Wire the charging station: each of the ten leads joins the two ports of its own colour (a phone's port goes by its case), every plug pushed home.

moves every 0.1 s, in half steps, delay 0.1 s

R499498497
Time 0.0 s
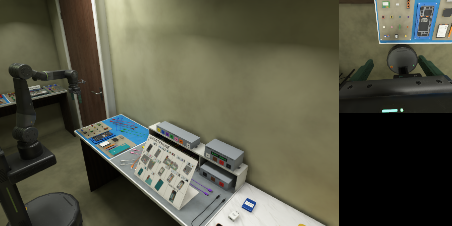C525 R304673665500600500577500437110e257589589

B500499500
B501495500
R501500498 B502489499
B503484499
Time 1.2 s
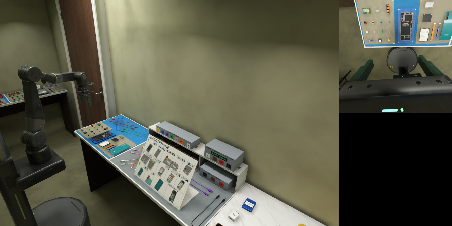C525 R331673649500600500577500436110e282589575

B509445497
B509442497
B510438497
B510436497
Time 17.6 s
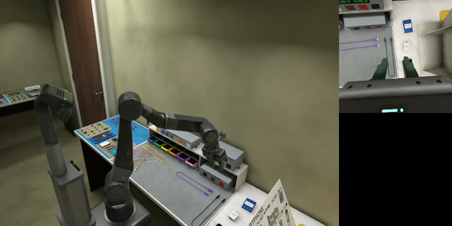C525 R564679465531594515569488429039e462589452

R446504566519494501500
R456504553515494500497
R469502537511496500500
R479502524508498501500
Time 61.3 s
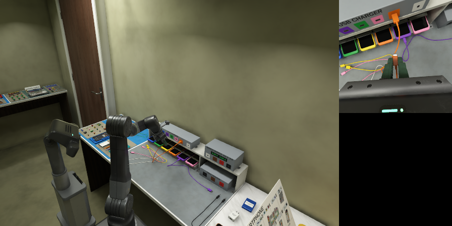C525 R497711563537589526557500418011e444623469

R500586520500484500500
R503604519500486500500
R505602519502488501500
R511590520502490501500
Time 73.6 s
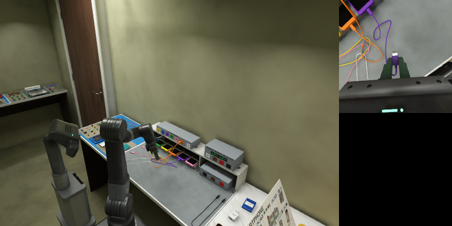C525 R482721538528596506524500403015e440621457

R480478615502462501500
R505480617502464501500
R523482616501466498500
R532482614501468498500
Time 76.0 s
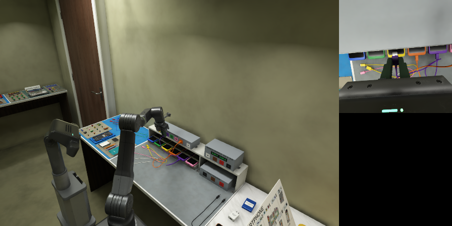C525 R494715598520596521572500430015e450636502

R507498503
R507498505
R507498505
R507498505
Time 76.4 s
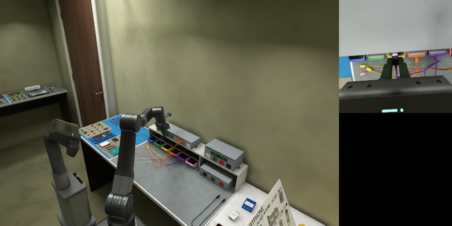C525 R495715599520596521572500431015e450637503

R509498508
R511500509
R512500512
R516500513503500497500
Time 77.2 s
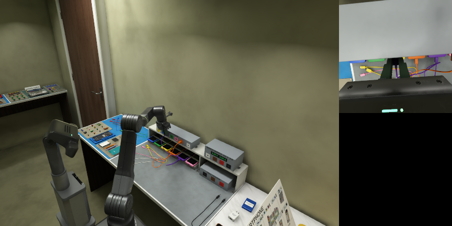C525 R497715600519596519572500431015e452639506

hold
hold
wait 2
R503500499503500497500
R502500496
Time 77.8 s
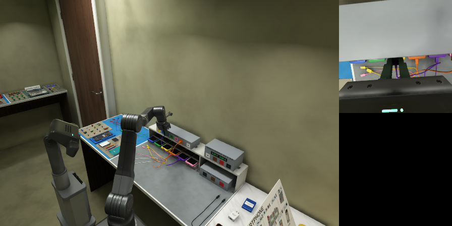C525 R497715600519596520572500431015e451638505

hold
hold
R502500496500500500510
R502500496500500500509
hold
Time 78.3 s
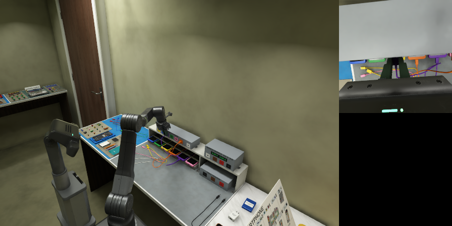C525 R497715600520596521572500431015e451638505

hold
R499496497
hold
hold
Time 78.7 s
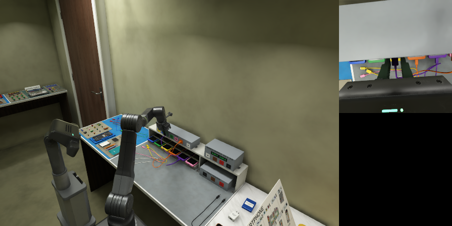C525 R497715600520596521572500431024e451638505

hold
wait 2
R492484488
R482470481500496500500
R468464484500482500500
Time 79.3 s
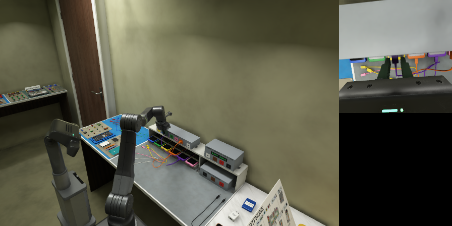C525 R496713599520596521572500431024e451637504

R455470494500468500500
R450482505500456500500
R453494515500446500500
R453502519497444501500
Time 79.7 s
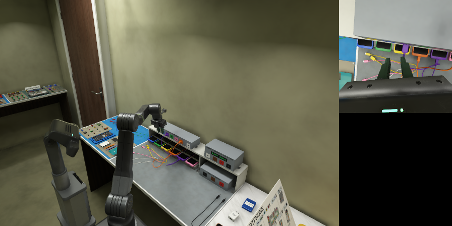C525 R485708600512596527591500459024e447634499

R451508518497444501500
R452518517500442500500
R452526517500442500500
R452536517499444502500
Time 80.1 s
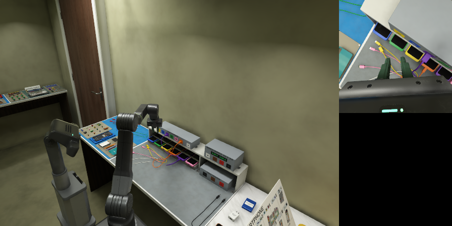C525 R475711604502596528600499496024e446635501

R451544518499444502500
R452548517500444500500
R452552517500444500500
R452550517500444500500
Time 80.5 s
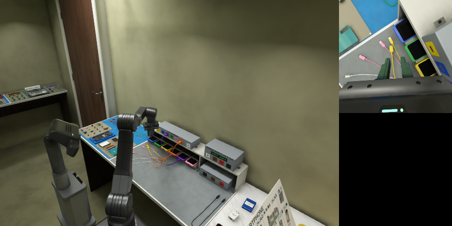C525 R464722608490596525592500538024e445639507

R452550517500444500500
R457550514500450500500
R462552512500456500500
R470550509501464498500
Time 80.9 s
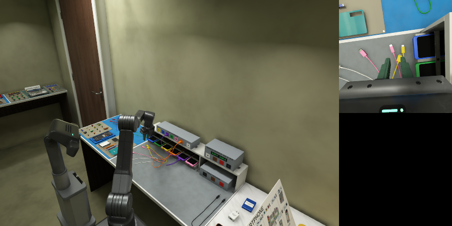C525 R454734612481596519570500572024e444645515

R475546507501472498500
R483534504500480500500
R490522502500488500500
R496510500500494500500
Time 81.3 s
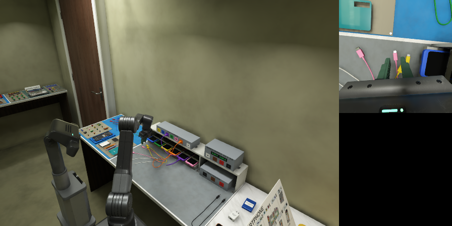C525 R449743614478597514554500584024e443650521

hold
hold
R500512496
R500526496
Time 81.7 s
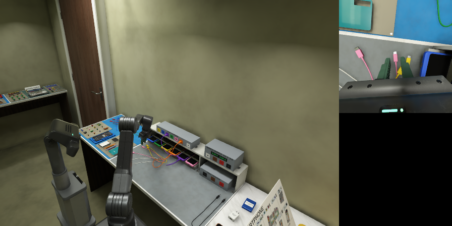C525 R449745614478597514553500585024e442651523

R502532496
R502532496500498500500
R501526498
R499516497
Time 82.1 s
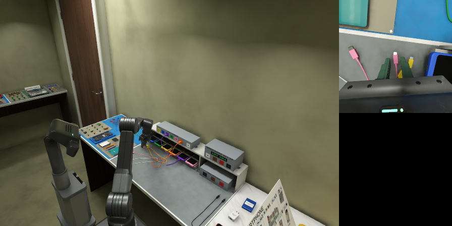C525 R449752614478597513552500585024e443653524

R499508497
hold
hold
R501498498500500500476
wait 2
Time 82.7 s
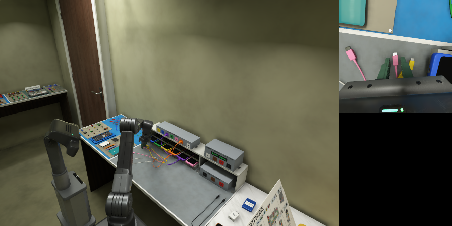C525 R449754614478597513552500585024e443654526

hold
hold
hold
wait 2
R500478500
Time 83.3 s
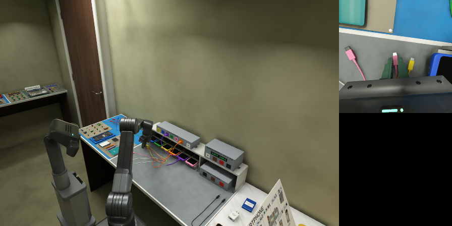C525 R449754614478597513552500585011e443654526

R500456504
R502430512
R505412519
R510398528500502500500
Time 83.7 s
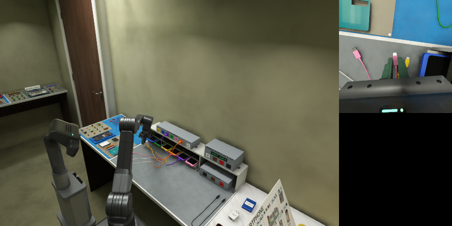C525 R449743616478597513552500585011e443653524

R512392533500504500500
R511388524500514500500
R509386510500526500500
R507386494502540501500
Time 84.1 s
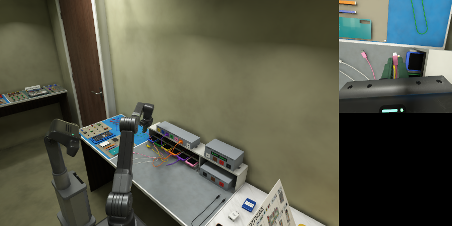C525 R452719623479597515559500581011e443652524

R504392484502550501500
R502402479500548500500
R502414479500544500500
R501432481500538500500
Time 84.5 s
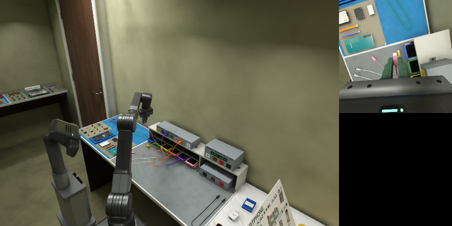C525 R453696620486597522583500555011e442646517

R502444486500530500500
R502460490500520500500
R501474492500512500500
R500486494500506500500
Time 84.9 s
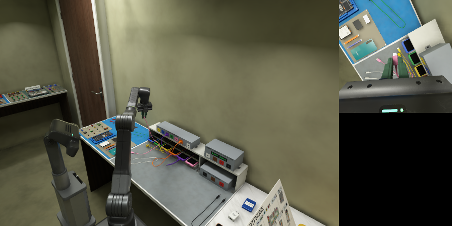C525 R453685617490597524593500537011e441643513

R500494496
hold
hold
R492486503506508502500
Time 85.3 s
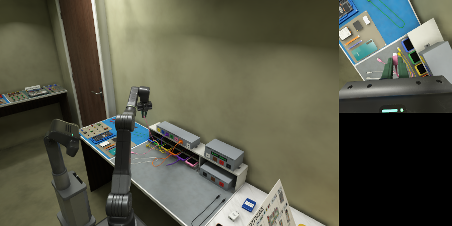C525 R453684617491597524593500536011e440643513

R482472512510518507500
R471458518515526511500
R464450524519532510500
R460442527524536510500
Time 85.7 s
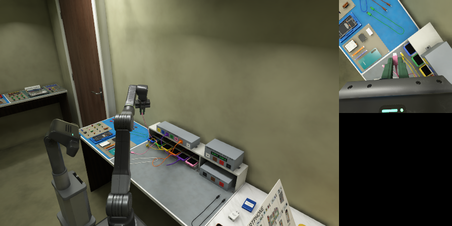C525 R447676621490593536598503517011e438641510

R462442528524536510500
R468442524522534509500
R473442519519534510500
R481444509516534513500
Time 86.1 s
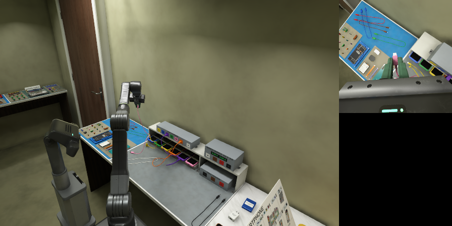C525 R440665627495586551599509495011e435639508

R490448502513530514500
R502448496511528515500
R508450492507528518500
R511452489509526521500
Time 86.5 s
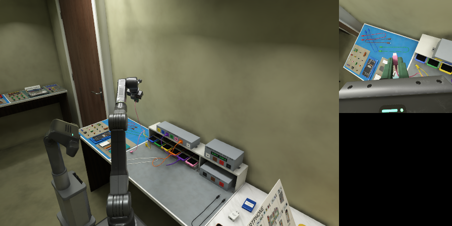C525 R439654628498580559594522473011e433638506

R512452488509524519500
R512452488510524517500
R511454489512526518500
R511458489511522515500
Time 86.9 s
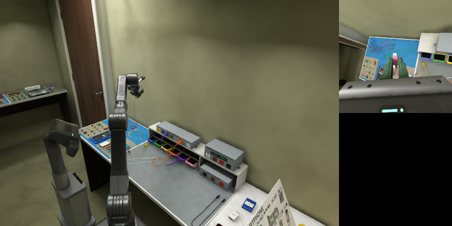C525 R441644626499576565582538458011e434636503

R509466489511518511500
R505476493508512508500
R502484494505508504500
R502490496
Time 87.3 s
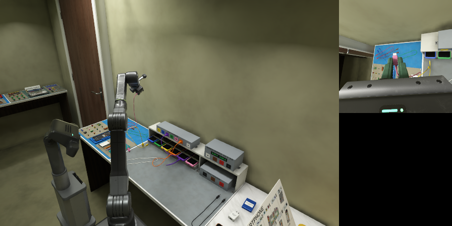C525 R443638625501571570573547451011e434634500

R502496496502502501500
R502498496
hold
hold
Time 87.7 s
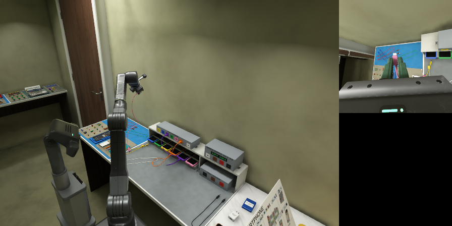C525 R443637624502571571572548450011e434634499

hold
hold
hold
hold
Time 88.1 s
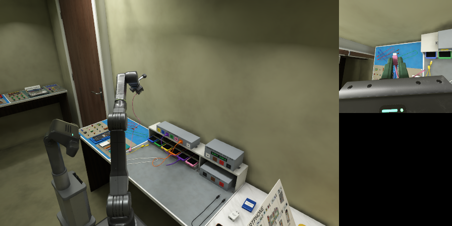C525 R443637624502571571572548450011e434634499

hold
hold
hold
hold
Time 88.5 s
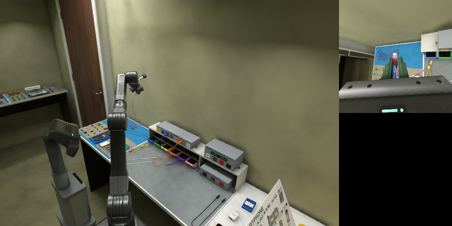C525 R443637624502571571572548450011e434634499

hold
R504482484
R510464467503500499500
R516440446505500498500
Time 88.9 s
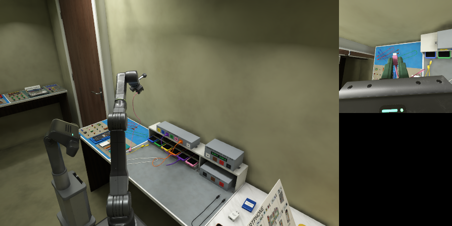C525 R444635623502570571572548450011e434634499

R520424432506502496500
R522412422506502496500
R524412417506502496500
R529424406500502496500
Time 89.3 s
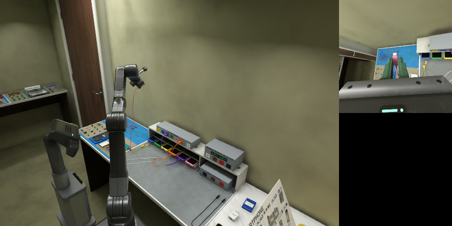C525 R448618608505567574573548452011e435629488

R533442397493502495500
R536468389484502496500
R538498384477502497500
R534538395468504499500
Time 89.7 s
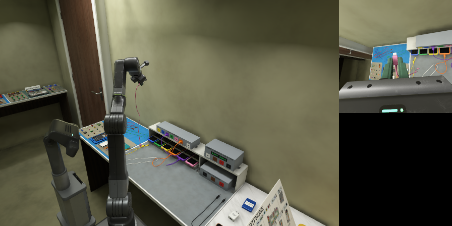C525 R457608582508573567574541447011e438623472

R527572411460504503500
R520600437457502504500
R522612453460500503500
R532610455467500501500
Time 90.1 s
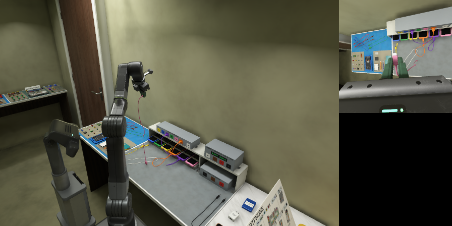C525 R461625568508588546573526437011e439622465

R545604450475500498500
R558594444483500495500
R568586442490502493500
R572584442492502492500
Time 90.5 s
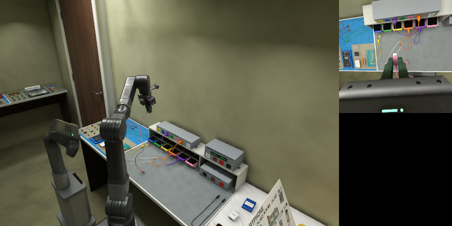C525 R475650555511595530573513433011e440621454

R572584442492502492500
R572582443492502492500
R571582445492502492500
R572586448492502492500
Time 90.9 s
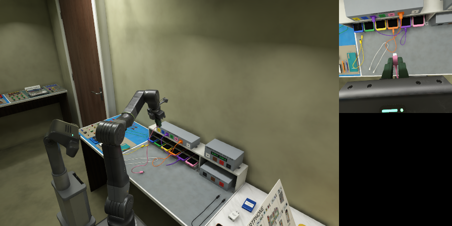C525 R491669543516596524573505431011e439620447

R571588454494502493500
R573594472496502494500
R572598489
R568602503499500497500
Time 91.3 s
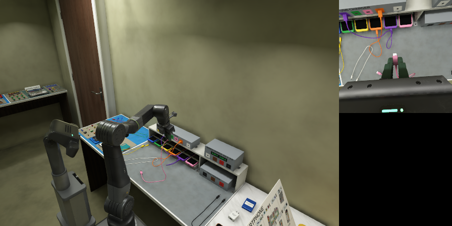C525 R505688536519596521572501431011e439620448

R567602511
R566604513
R562606513
R550610510
